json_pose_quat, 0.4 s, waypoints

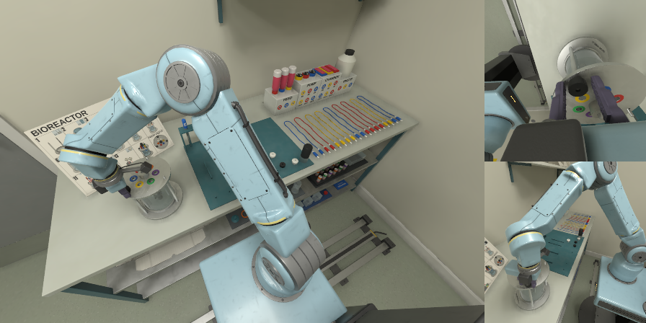R 434 340 189, 1 0 -100, 99 17 1, 36. Base. Camera 8 151 711, 56 -28 -78, -45 -90 0
{"arm": {"position": [0.434, 0.340, 0.189], "rotation": [0.003, 0.644, 0.765, 0.003], "gripper": 0.036}, "base": [0.000, 0.000, 0.000]}

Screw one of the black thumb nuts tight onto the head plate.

{"arm": {"position": [0.441, 0.328, 0.189], "rotation": [0.002, 0.278, 0.960, 0.003]}}
